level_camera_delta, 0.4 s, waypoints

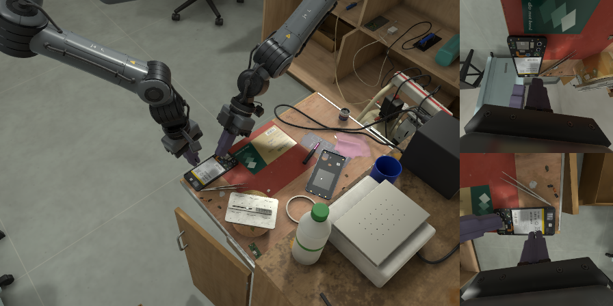R -112 886 638, 22 97 -4, -67 12 -73, 3. L -33 867 652, -42 77 -49, 57 -19 -80, 0. Camera 1696, -1 80 60, 100 1 0

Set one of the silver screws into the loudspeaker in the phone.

R478514499507513524503 L477520495521492507501
